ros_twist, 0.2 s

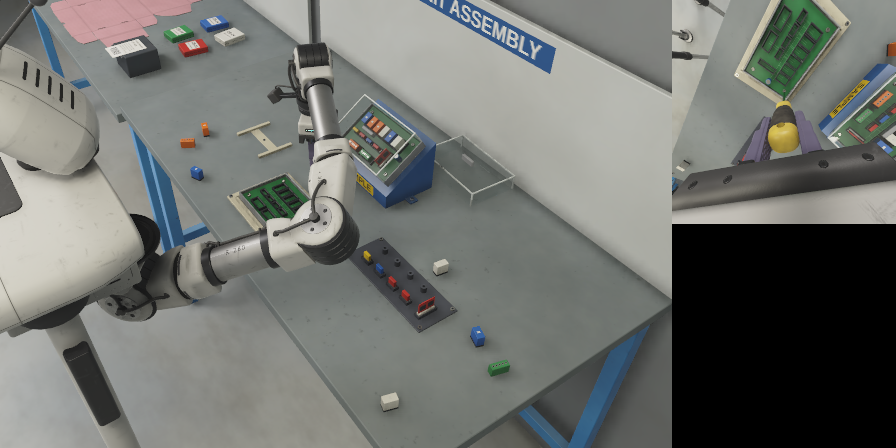R 688 110 200, 0 0 -100, 67 74 0, 31. Base. Camera 111 -853 1044, 40 62 -68, 83 -55 -1

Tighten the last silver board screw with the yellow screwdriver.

twist: {linear: {x: 0.002, y: 0.000, z: -0.011}, angular: {x: 0.01, y: 0.00, z: 2.23}}
gripper: {position: 0.022}
cmd_vel: {linear: {x: 0.000, y: 0.000}, angular: {z: 0.00}}
